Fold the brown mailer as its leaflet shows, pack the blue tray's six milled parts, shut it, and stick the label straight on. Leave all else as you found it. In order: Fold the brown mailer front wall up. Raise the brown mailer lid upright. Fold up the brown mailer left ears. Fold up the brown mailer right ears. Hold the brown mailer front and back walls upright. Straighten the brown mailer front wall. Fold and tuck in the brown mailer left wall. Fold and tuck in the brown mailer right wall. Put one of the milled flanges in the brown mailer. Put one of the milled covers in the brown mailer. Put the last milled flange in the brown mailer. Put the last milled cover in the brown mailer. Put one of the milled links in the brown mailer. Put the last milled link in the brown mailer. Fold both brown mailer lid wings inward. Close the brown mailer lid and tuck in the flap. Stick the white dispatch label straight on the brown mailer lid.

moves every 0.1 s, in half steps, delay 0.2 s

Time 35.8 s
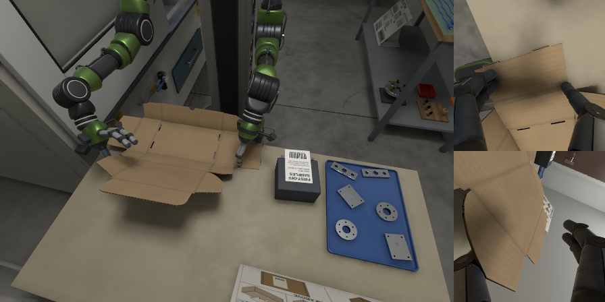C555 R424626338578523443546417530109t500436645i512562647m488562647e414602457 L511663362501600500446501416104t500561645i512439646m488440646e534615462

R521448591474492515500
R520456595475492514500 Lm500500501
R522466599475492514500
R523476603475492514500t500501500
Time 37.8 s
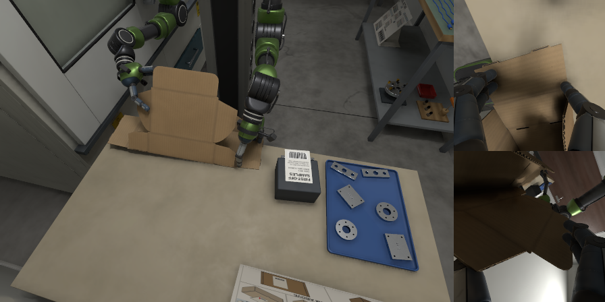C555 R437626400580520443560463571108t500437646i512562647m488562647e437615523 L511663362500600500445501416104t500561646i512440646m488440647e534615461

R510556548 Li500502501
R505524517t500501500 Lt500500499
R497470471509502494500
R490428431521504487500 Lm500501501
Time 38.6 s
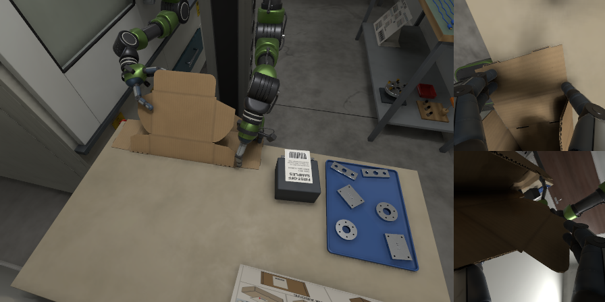C555 R436622394580519443559458569108t500437646i512562647m488563647e434616517 L511663362501600501446501416105t500562645i512440647m488439647e534615461

R475460355533508480500t500499500
R472480354533510480500t500499499
R474502358533510480500t500499499 Lm500502500
R475522361534510482500
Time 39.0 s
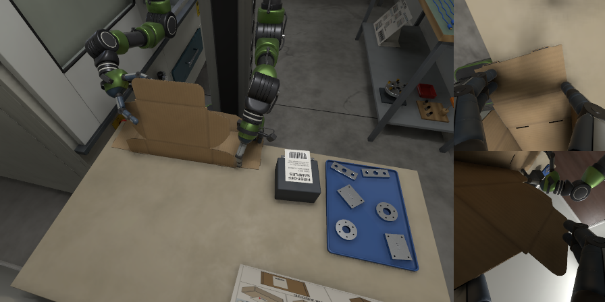C555 R432615372580520443556440557109t500437646i512562647m488563647e426616495 L511663362501600501446501416104t500561645i512440647m488439647e534615461

R476542368534510482500t500499500 Lm500503500
R473554382532510483500
R455548419525508486500 Li500502500
R436536458516506492500 Lt500499501
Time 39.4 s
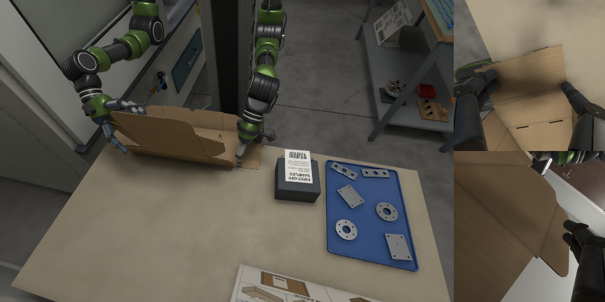C555 R426619347579522443550423540110t500436645i512562647m488563647e418609469 L511663362501600500446501416104t500561645i512440647m488440646e534615461

R422522488509504496500t500501500
R417512503 Li500502501
R418504511
R427498516 L502512506
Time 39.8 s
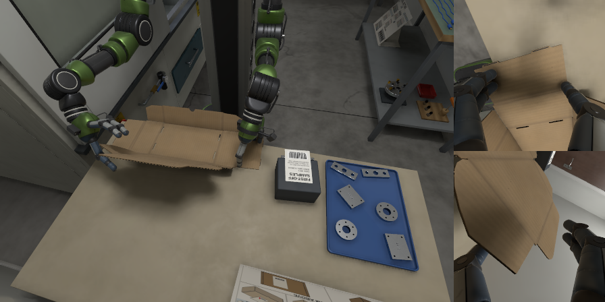C555 R413625339579523443546417530110t500436645i512562647m488563647e409600456 L511663362501600500446501416104t500562646i512440646m488440646e534615462

R451496513 L502486506
L502460506i500501501
R497496503498500501500 L501456504m500500501
L501470502i500499500m500499500
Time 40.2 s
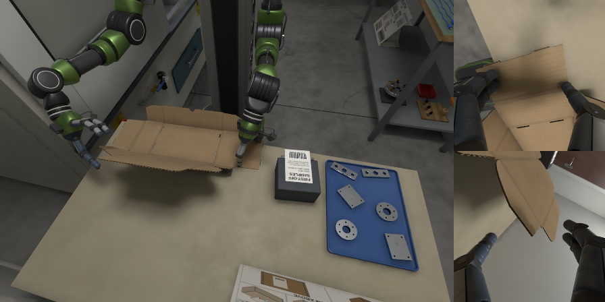C555 R403625341579523443546417530109t500436645i512562647m488563647e405599456 L511662363501600501446501416103t500561646i512441647m488441647e534615462

Lt500500499
hold
hold
L501500502t500501500
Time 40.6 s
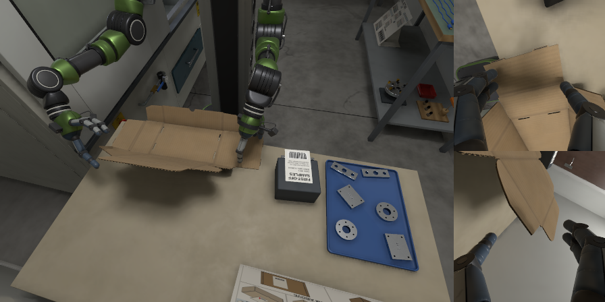C555 R403625341579523443546417531109t500436645i512562647m488563647e405599456 L511657363501600501446501416103t500560645i512441647m488441647e534615462

hold
hold
hold
L501500504
hold
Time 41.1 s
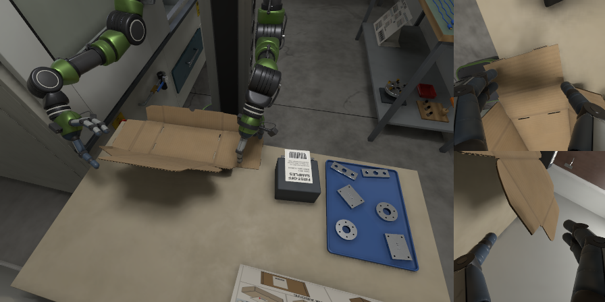C555 R403625341579523443546417531109t500436645i512562647m488563647e405599456 L511657363501600501446501416104t500561645i512441647m488441647e534615462

hold
hold
R502466532503508490500t500502501 L500502504502498506500t500508500i500491500m500491500
R505436556505520481500t500510502i500494501m500493501 L500504504505496513500t500517498i500482498m500483498
R507420562515536466500t500504500i500497500m500497500 L500506506507494517500t500523493i500476492m500477493
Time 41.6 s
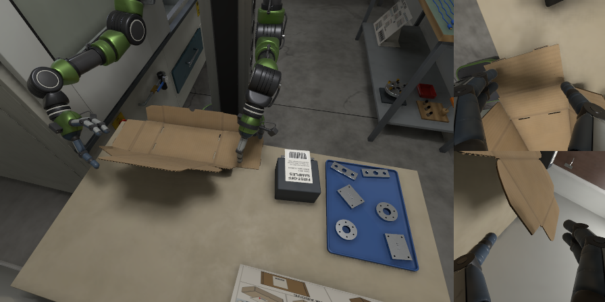C555 R403625341579523443546417531109t500436645i512562647m488563647e405599456 L511657363501600501446501416104t500561645i512441647m488441647e534615462

R510422548521546455500t500507501i500494501m500495501 L501506508507492517500t500525487i500475487m500475487
R507434528526552447500t500519500i500485501m500485501 L500506506507492517500t500525484i500474484m500473484
R501450513529554443500t500502500i500499500m500498500 L500506504507494517500
R493464505531554443500t500492499i500504499m500503499 L500506504505494517500t500509493i500490493
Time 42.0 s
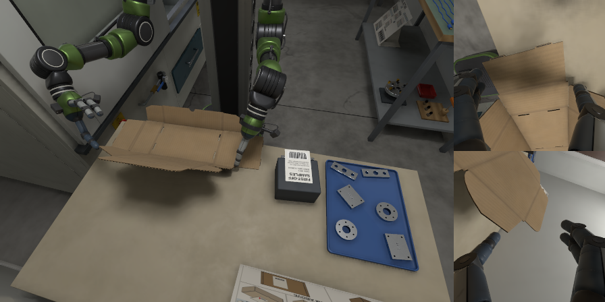C555 R404613350570515430536408516099t500443646i512558647m488559647e410606467 L511658364492600504449499414126t500585639i512416641m488417641e534615462

R490476502532554444500 L500504504505494517500
R486486503533556446500m500504499 L500502506505494519500
R484494504533556446500t500498499 L500500506507494519500
R481502507533556448500 L500500506507492517500
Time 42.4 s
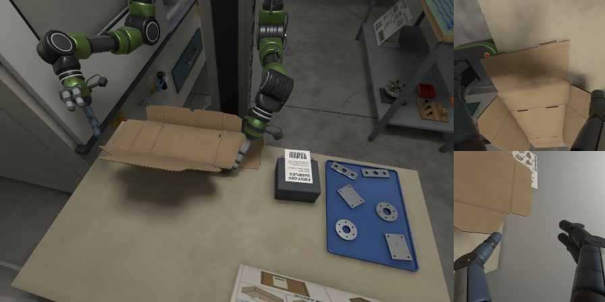C555 R402605351546509412502400491096t500443646i512557647m488556647e413609472 L510659364481598507452498412126t500602627i512398629m488398629e535615462

R482510509535556447500 L500500504505492517500
R484516513536556449500 L499500503505492517500
R484522519536556449500 L499500503505494517500
R488528524536556449500 L501498504505494517500
